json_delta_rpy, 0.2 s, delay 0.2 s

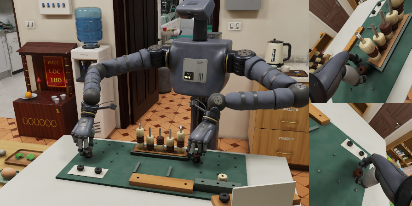R 651 -272 36, 0 0 -100, 98 20 0, 25, tips 15 26 125, 24 66 125, 7 66 126, -10 42 56, -22 42 51. L 509 141 37, 0 0 -100, -95 32 0, 33, tips 15 -21 124, 24 -70 126, 6 -69 126, -10 -40 66, -22 -39 59. Base. Camera 1493 432 630, -85 -40 -35, -43 90 -2

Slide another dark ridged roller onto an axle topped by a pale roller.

{"right": {"grip": 0.11}, "left": {"grip": 0.13, "thumb": {"thumb_x": 0.0, "thumb_y": 2.0, "thumb_z": -0.9}, "index": {"index_x": 0.0, "index_y": 3.3, "index_z": 0.0}, "middle": {"middle_x": 0.0, "middle_y": 0.1, "middle_z": 0.1}}}
